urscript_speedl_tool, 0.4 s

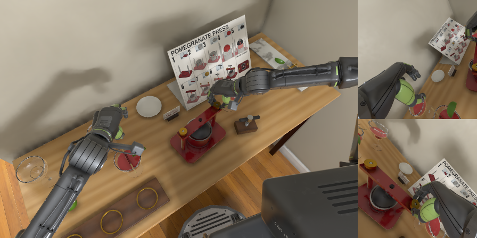R 136 721 481, 0 100 -1, -77 0 63, 21, tips 15 30 124, 25 66 125, 7 66 125, -10 42 56, -22 42 51. L -190 607 330, 0 95 31, -1 31 -95, 44, tips 15 -18 124, 24 -77 125, 7 -76 125, -10 -41 66, -21 -40 59. Base. Camera 915, -2 87 50, 100 2 0

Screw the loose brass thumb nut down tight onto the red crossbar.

speedl(in_tool([-0.001, -0.001, 0.002, 0.04, 0.01, 1.74]), a=5) # right
rq_move(239) # right
set_thumb([0.000, -0.002, 0.002]) # right
set_index([0.000, 0.003, 0.001]) # right
set_middle([0.000, 0.000, 0.000]) # right
set_ring([0.000, 0.003, -0.003]) # right
set_little([0.000, 0.000, 0.000]) # right
speedl(in_tool([0.000, 0.000, 0.000, 0.00, 0.00, 0.00]), a=5) # left
rq_move(139) # left
set_thumb([0.000, 0.000, 0.000]) # left
set_index([0.000, 0.000, 0.000]) # left
set_middle([0.000, 0.000, 0.000]) # left
set_ring([0.000, 0.000, 0.000]) # left
set_little([0.000, 0.000, 0.000]) # left
set_base([0.000, 0.000, 0.000])
